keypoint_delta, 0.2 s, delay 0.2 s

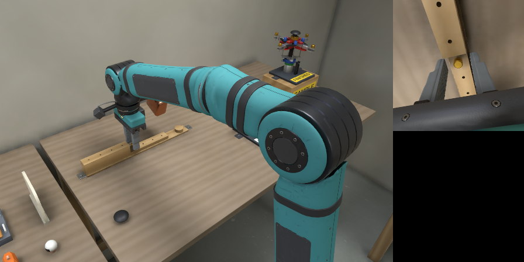R -189 609 773, 0 100 0, -62 0 78, 33. Camera 1499, 1 59 81, 100 -2 0

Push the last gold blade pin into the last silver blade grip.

R500500499479500526520500475
